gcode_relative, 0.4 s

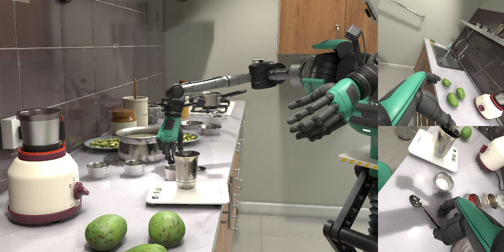R 320 -595 937, -32 -14 -94, 81 48 -35, 36, tips 15 24 124, 24 77 127, 7 74 127, -10 40 66, -21 40 60. L 442 6 1176, 55 -71 -44, -74 -66 15, 96, tips 15 12 123, 21 -106 124, 4 -106 125, -13 -107 122, -28 -104 102. Camera 1128 585 1318, -58 -80 -19, -81 59 0

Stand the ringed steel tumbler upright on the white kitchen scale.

T1 G91 G1 X-0.4 Y-0.4 Z7.1 A0.0 B0.0 C0.0 S30.5
T1 M100 (index) -0.9 -5.0 -0.9
T1 M100 (middle) -0.2 -1.9 -0.4
T2 G91 G1 X-0.1 Y-0.1 Z0.0
